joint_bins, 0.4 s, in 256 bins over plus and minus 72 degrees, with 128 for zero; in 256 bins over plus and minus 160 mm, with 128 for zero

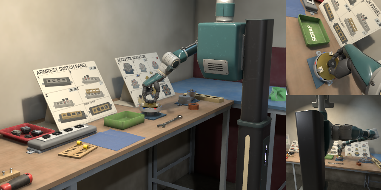R joints 89 56 -114 120 52 -39 43, 472 -95 84, -2 0 -100, 77 64 -1, 15, tips 12 26 124, 16 67 125, 7 45 62, -10 43 56, -22 42 51. Torso joints 727. Base. Camera -606 1492 515, 57 -80 -21, -82 -58 0

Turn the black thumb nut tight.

128 128 128 128 128 128 128 52 121 115 131 127 140 131 128 128 128 128 128 128 128 128 128 128 128 128 128
